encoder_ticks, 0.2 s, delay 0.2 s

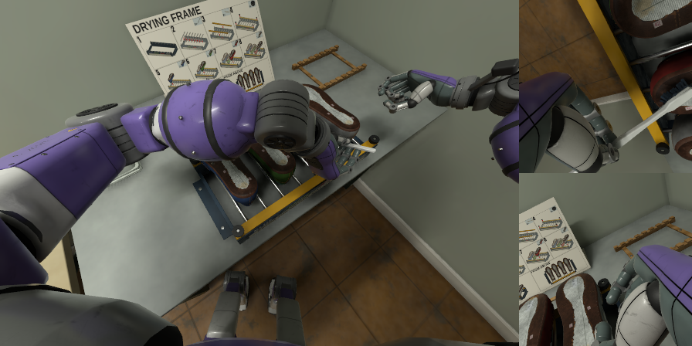R joints 52 52 -22 78 107 -62 7, 544 -261 192, -13 81 -57, 99 12 -5, 13, tips 17 27 107, 17 67 108, 6 44 74, -10 40 66. L joints 78 20 -76 123 49 -66 -118, 383 -153 202, 61 -75 -27, 51 11 85, 0, tips 15 -38 124, 20 -52 125, 5 -52 125, -13 -51 121. Torso joints 469. Base. Head 6 63. Camera 131 6 537, 45 5 -89, 10 -100 0
2642,2645,1803,2941,3267,1347,2126,13,17,27,107,17,67,108,6,44,74,-10,40,66,2941,2280,1181,3453,2609,1292,707,0,15,-38,124,20,-52,125,5,-52,125,-13,-51,121,469,0,0,2048,2113,2764

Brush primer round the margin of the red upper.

2642,2645,1803,2940,3267,1347,2126,13,17,27,107,17,67,108,6,44,74,-10,40,66,2919,2250,1152,3451,2562,1292,724,0,19,-73,105,19,-30,113,5,-46,122,-12,-45,119,469,0,0,2048,2113,2764
